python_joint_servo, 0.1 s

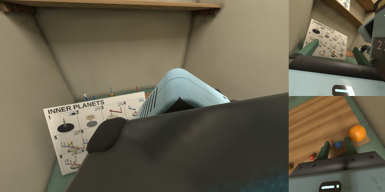R joints -37 -2 87 116 -126 60 10, -111 -694 77, 14 -63 -76, -97 -24 2, 48. L joints 3 -2 -11 131 -85 70 -64, 290 -2 181, 15 -94 29, -98 -10 18, 110. Torso joints 428. Base. Head -80 37. Camera 118 -86 552, 14 -79 -60, -98 -18 0
right.servo_j([-0.638, -0.033, 1.527, 2.033, -2.196, 1.048, 0.176])
right.gripper.move(0.048)
left.servo_j([0.045, -0.038, -0.184, 2.294, -1.485, 1.214, -1.112])
left.gripper.move(0.110)
torso.move(0.428)
base.move(0.000, 0.000, 0.000)
head.move(-1.390, 0.637)

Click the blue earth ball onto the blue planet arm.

right.servo_j([-0.621, -0.037, 1.508, 2.020, -2.216, 1.031, 0.169])
